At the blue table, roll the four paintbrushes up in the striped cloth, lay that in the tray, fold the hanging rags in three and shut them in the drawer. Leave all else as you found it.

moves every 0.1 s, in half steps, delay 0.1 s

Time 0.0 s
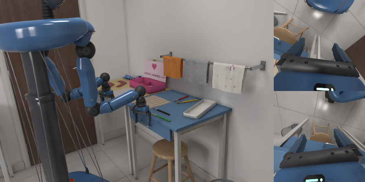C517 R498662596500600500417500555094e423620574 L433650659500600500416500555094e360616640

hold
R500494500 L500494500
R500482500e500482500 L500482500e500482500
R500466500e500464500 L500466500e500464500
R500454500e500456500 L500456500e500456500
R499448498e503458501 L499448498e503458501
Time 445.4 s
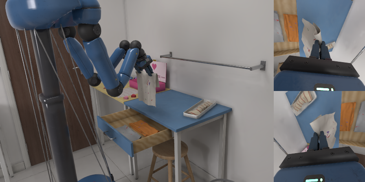C517 R516586622539589524424546454009e459588559 L498586652540589524576454546010e416588630

R447532469495500508500 L447532469496500509500
R449532471495500508500 L447532469496500509500
R451534472495500508500 L450534470495500508500
R454534472495500508500 L454534472495500508500
R459532476495500508500 L460532478495500508500
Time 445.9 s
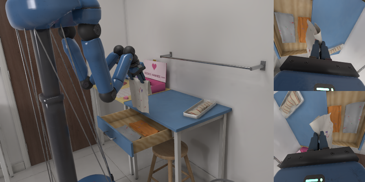C517 R502596613533592520421538452009e450591549 L484596643533592520579462548010e403592627

R466532479496500509500 L464532480495500508500
R470534483496500509500 L470534483494500509500
R474536486495500508500 L476536484494500509500
R475538487495500508500 L477538486495500508500
R478540488495500508500 L477540486495500508500
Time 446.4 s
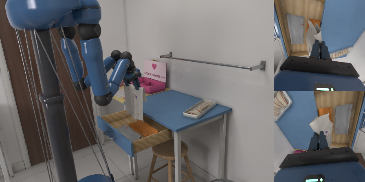C517 R494606608526595516418530451009e445593541 L476606638526595515581470550010e394593626

R480540487495500508500 L478540488495500508500
R481538488495500508500 L481538488497500507500
R482536490497500507500 L484536489497500507500
R486532492498500504500 L486534492496500505500
R489530493496500505500 L490530495496500505500
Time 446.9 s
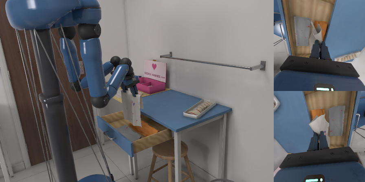C517 R489616605520597512417523450009e442593535 L471616635520597512583477551010e387593626

R492528495 L492528495498500504500
R496524498499500503500 L493524497499500503500
R496520498499500503500 L496518498499500503500
R497516499499500503500 L499514498498500501500
R499512498 L500512500498500501500
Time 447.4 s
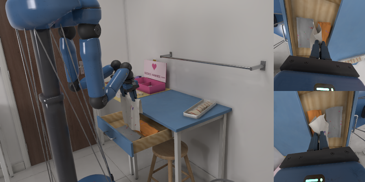C517 R488623605517598510416520449009e441593533 L470623634517598510584480551010e385593626

R500506500 L498508501
R500502500
hold
hold
hold
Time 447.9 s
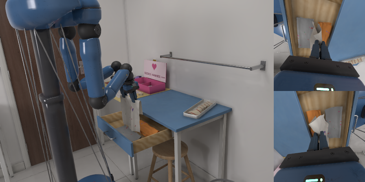C517 R488624605517598510416520449009e441593533 L469624635517598510584481551010e385593626

hold
hold
hold
hold
hold
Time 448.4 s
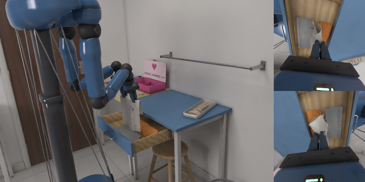C517 R488624605517598510416520449009e441593533 L469624635517598510584481551010e385593626

hold
R498506497498500501500 L500506496
R496512493 L497514492
R489518490498498501500 L489518490
R481522488498498504500 L480520487499500503500
R473522484498500504500 L473522484496500505500
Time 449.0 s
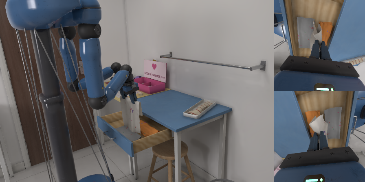C517 R487626603516598509416518449009e440593532 L468626633516598510584481551010e383593626

R469520482496500505500 L470522483496500505500
R468520483497500507500 L468522483497500507500
R468522483497500507500 L467522481497500507500
R469526482497500507500 L469524482497500507500
R469528482495500508500 L470526483495500508500
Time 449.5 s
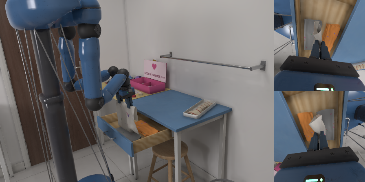C517 R478632599511599506416513448009e437593525 L460633628511599507585487552010e376593626

R472530485495500508500 L472530485495500508500
R474530486495500508500 L473532484494500506500
R474532486495500508500 L473534484495500508500
R473534484495500508500 L474534486495500508500
R473538484495500508500 L477536486495500508500
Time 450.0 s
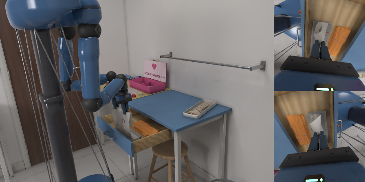C517 R471641594504600502415504448009e435592521 L452641623504600503585495552010e371592627

R477540486496500509500 L476538484495500508500
R477540486496500509500 L475540487494500509500
R480538487495500508500 L479538490494500509500
R489524493 L489524493
hold
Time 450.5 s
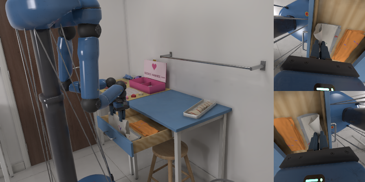C517 R464653589496600497415495448009e434592518 L446653620496600497585505552010e368592627

hold
hold
hold
hold
hold
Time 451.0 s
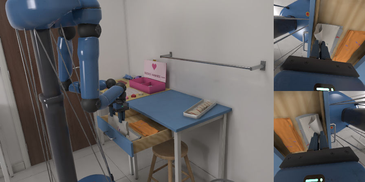C517 R464653590496600497415495448009e434592518 L446653619496600497585505552010e368592628

hold
hold
hold
hold
hold
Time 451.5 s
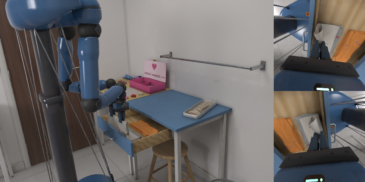C517 R464653590496600497415495448009e434592518 L446653619496600497585505552010e368592628

hold
hold
hold
hold
hold
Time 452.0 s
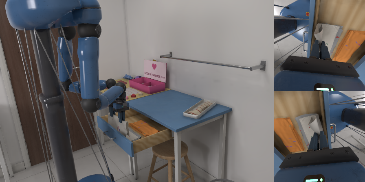C517 R464653590496600497415495448009e434592518 L446653619496600497585505552010e368592628

hold
hold
hold
R498506501495500508500 L498506501497500507500
R498514501492502514500 L498514501492502514500
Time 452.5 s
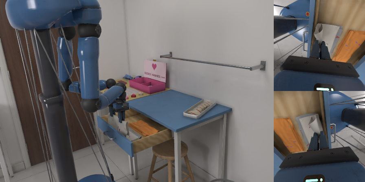C517 R464653590496600497415495448009e434592518 L446653619496600497585505552010e368592628

R503518501491502515500 L502518503491500515500
R504520502491500515500 L505520504491500515500
R509520506492500514500 L508522505491500515500
R513522509492500514500 L511522507492500514500
R518524510492500514500 L516524511492500514500
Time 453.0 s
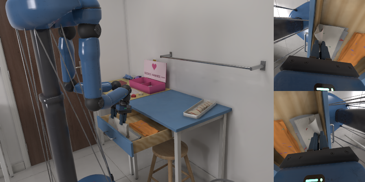C517 R464658590482598489416479449009e437593527 L446658620482598489584521550010e377593626

R521526510493500511500 L522524512492500514500
R522526512494500509500 L522526512495500510500
R523526514494500509500 L522526512495500508500
R520526513495500508500 L522526512495500508500
R520528513495500508500 L520528513495500508500
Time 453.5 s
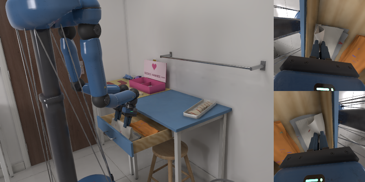C517 R471666594470594481420465452009e446593541 L452666624470594482580535548010e394593627

R522526512497500507500 L520526513497500507500
R522524512497500507500 L522524512497500507500
R519524512496500505500 L521524510496500505500
R519522512498500504500 L518524510496500505500
R518522510498500504500 L516522511499500506500
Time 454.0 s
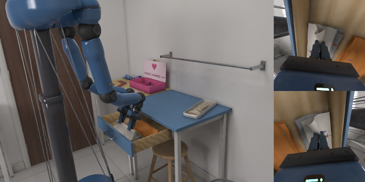C517 R476673597464591478422458453009e453591550 L458673627464591478578542547009e405591629

R518522510496500505500 L518520510498500504500
R516520511496500505500 L518520510498500504500
R515516509498500504500 L515518509498500504500
R510508505 L509508506
R503502501
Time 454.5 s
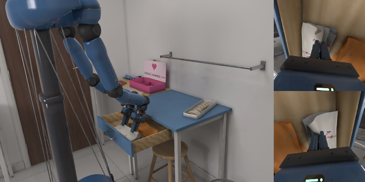C517 R481679600460588475425453455009e462586561 L463679630460588476576547546009e418587632

hold
L499500498
hold
hold
hold
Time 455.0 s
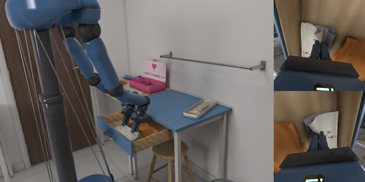C517 R481679600460588475424453454009e462587560 L463679630460588476576547546009e418587632

hold
hold
L500500500
hold
hold
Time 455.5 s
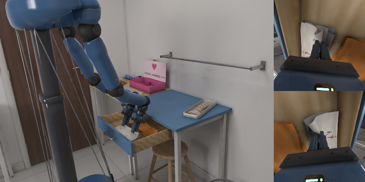C517 R481679600460588475424453454009e462587560 L463680630460588476576547546009e419587632

hold
R500500500500500500517 L500500500500500500517
hold
hold
hold
hold
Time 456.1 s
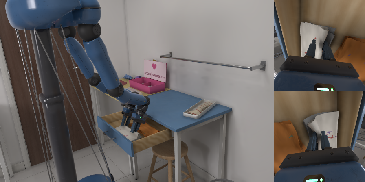C517 R481679600460588475424453454026e462587560 L463680630460588476576547546026e419587632

hold
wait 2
R502496503 L503494501
R506492506 L507490503
R511488507501500502500 L509488506
R513484506503500501500 L511484507
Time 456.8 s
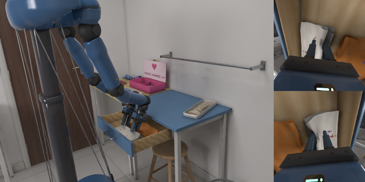C517 R482678601460588476425453454026e463586561 L464678631460588476576547546026e419587632

R515478509502500496500 L515478509503500498500
R516474511505500492500 L516474511506500494500
R516468511507500489500 L515468509505500490500
R514464508508500486500 L514464508508500486500
R508460505508500486500 L508460505509500485500
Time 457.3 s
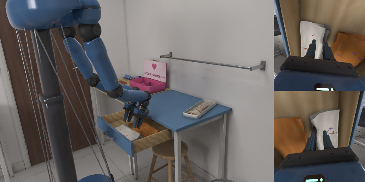C517 R487670604467592480421462452026e459588556 L469670634467592480579538548026e414589631

R504458502509500485500 L504456502509500485500
R503454501511500484500 L503454501509500485500
R501450502510500482500 L502450499510500482500
R500444500510500482500 L500444500512500481500
R500444500510500482500 L498446501510500482500
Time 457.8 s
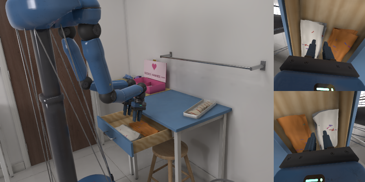C517 R487656604483598490416480449026e450592546 L469656634483598490584520551026e400592628

R500466500507500489500 L500466500505500490500
hold
L503500501500500500500
hold
hold
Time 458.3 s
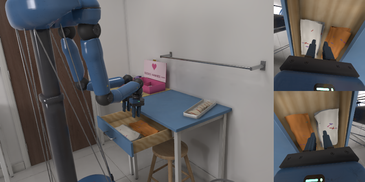C517 R487652604488599493415486449026e448592543 L469652634488599493585514551026e397592628

hold
L497500499
L497500499
hold
hold
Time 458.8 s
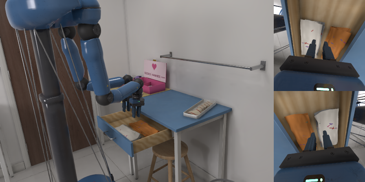C517 R487652604488599493415486449026e448592543 L469652634488599493585514551026e397593628

hold
B497505500
B493515501
B488525501
B484533502
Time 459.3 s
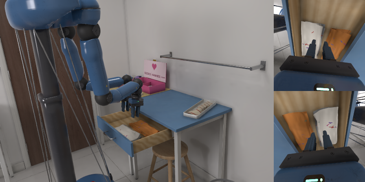C517 R483652607487599494416486448026e443592547 L465652637487599493584514552026e392593631

B481537502
B481537502
B483534502
B487527502
B492518501
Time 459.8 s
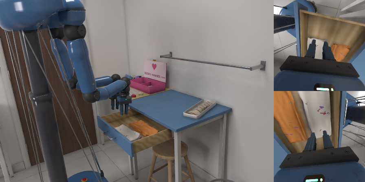C517 R463652621488599493416486448026e425592559 L444652650488599492584514552026e373593643

B497508500
hold
hold
hold
hold
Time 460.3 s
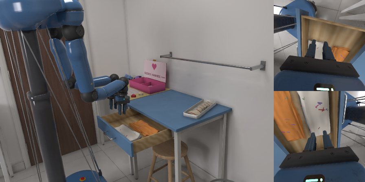C517 R462652621488599493416486448026e423592560 L444652651488599493584514552026e371593644

hold
hold
hold
hold
hold
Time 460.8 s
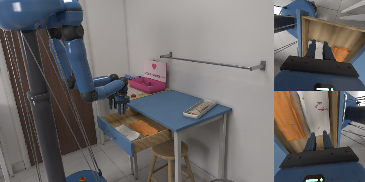C517 R462652622488599493416486448026e423592560 L443652651488599492584514552026e371593644

R479498478502500496495
R459496457504502491491
R452496450505502490500
R451498453506500491486
R454500453505500492500
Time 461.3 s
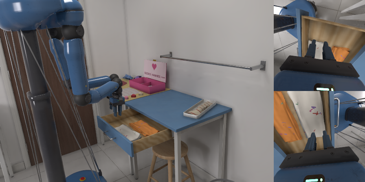C517 R452651612495600497415494448012e413593545 L443652651488599492584514552026e371593644

R455502455505502492497
R452506454505500492500
R447510450505500492500
R445516450505500492500
R448524452503500493492
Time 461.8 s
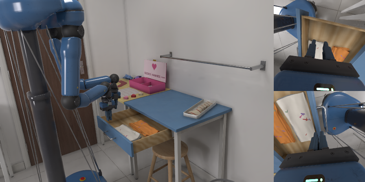C517 R438654598503600502415503448008e404589524 L443652651488599492584514552026e371593644

R459530462503500493500
R470534472
R482540483502500499500
R492548491502500499500
R497558495502500499500
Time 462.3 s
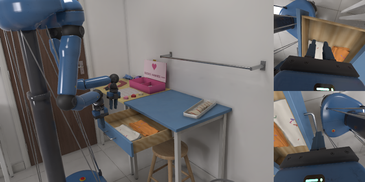C517 R431664591506600504415507448000e405585515 L443652651488599492584514552026e371593644

R498566497
R498574497501500497500
R499576498
R499548498
hold
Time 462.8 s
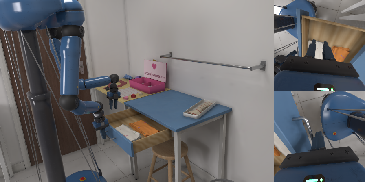C517 R431682590508600504415509448000e407587519 L443652651488599492584514552026e371593644

hold
hold
hold
hold
R503500505
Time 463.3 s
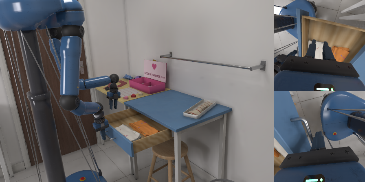C517 R431683590508600504415509448000e407587519 L443652651488599492584514552026e371593644

R507500507
R510498508502500499500
R514498510
R519500512502500496500
R519500512502500496500
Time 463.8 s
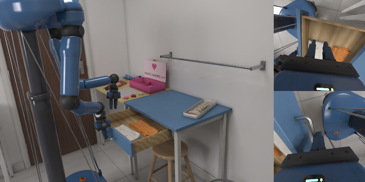C517 R433682592508600505415510448000e407588521 L443652651488599492584514552026e371592644

R530500517503500493500
R540500522505502492500
R546500528505502492500
R549500528505502492500
R553500531505502492500
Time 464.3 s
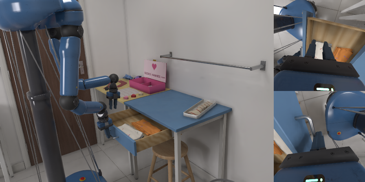C517 R440683596512599508416514448000e406589525 L443652651488599493584514552026e371593644

R555500531505502490500
R559502534506502487500
R562502534507502489500
R564502538505502490500
R566502537504502488500
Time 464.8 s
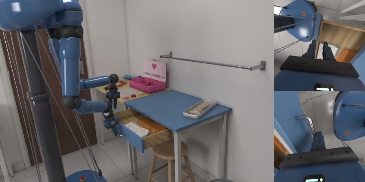C517 R452683604519597512417522449000e407591534 L443652651488599493584514552026e371592644

R567502538507502489500
R568502540507502489500
R570502539506502487500
R568502537506502487500
R567502538507502489500
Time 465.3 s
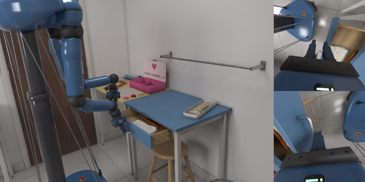C517 R465683612527595517419531450000e410593541 L443652651488599493584514552026e371593644

R566500537507502489500
R563500536507502489500
R562500534505502490500
R558500532505502490500
R555500531505502490500
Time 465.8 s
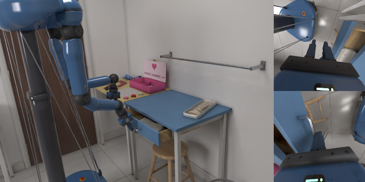C517 R480683620534591522422541452000e417593551 L443652651488599493584514552026e371593644

R551500529505502490500
R549500528505502490500
R548500527505502492500
R547498525505502492500
R541498524505502492500
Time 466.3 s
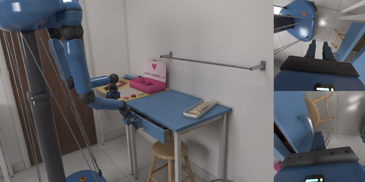C517 R488684625539589525425547454000e421593556 L443652651488599493584514552026e371593644

R537498521
R532498517
R528498515
hold
hold
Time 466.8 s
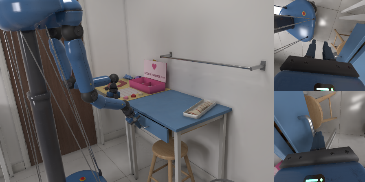C517 R492684628541588526425548454000e424592560 L443652651488599493584514552026e371593644

hold
R518498510
R521498510
R523498514
R525498513
R525498513
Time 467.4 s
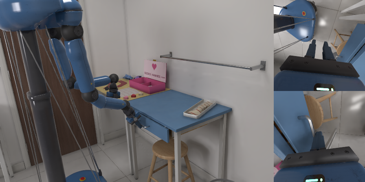C517 R493684629541587526425548454000e425592561 L443652651488599493584514552026e371593644

R525498513
R525498513
R522498512
R522498512
R525498513
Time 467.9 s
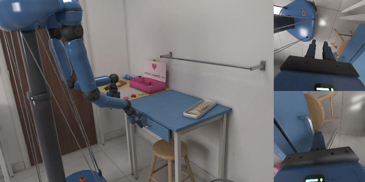C517 R496684630541587526425548454000e427592563 L443652651488599493584514552026e371593644

R525498513
R522498512
R521498510
R521498510
R522498512
